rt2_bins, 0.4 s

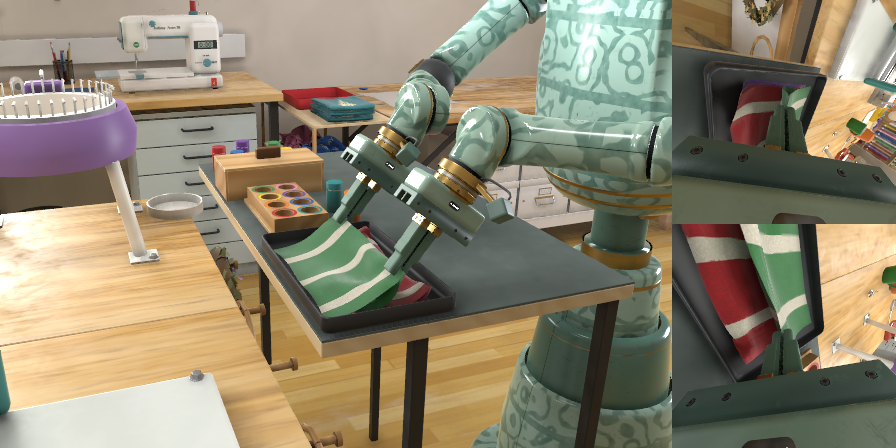R 565 4 58, 62 1 -78, 78 0 62, 2. L 567 203 58, 62 1 -79, 79 0 62, 2. Base. Camera 934 939 427, -33 -87 -35, -94 35 1

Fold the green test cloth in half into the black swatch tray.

0 116 128 117 128 128 128 253 115 129 116 128 128 128 254 128 128 128
